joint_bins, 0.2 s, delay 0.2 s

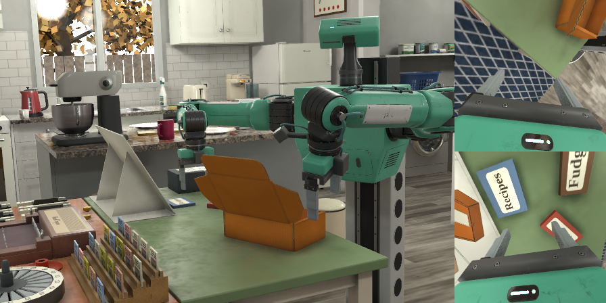R joints 90 83 -89 132 90 -90 -12, 401 -377 77, 1 0 -100, -87 49 0, 83. L joints 100 30 -97 47 114 -107 -63, 724 297 177, -29 -19 -94, -95 -8 31, 99. Torso joints 521. Base. Camera 1717 888 457, -75 -64 -15, -65 76 -4

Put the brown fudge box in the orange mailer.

128 127 128 127 128 128 128 191 127 126 128 125 128 127 126 230 128 94 127 122
